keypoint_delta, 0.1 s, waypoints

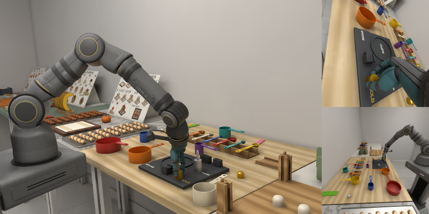R 30 410 1004, -5 98 -20, 21 21 95, 18, tips 14 23 104, 17 53 105, 2 54 105. Base. Camera 444, -1 19 98, 100 6 0

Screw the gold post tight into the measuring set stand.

R514500494467503535484497495t503529488i500482493m501490496 B500500500
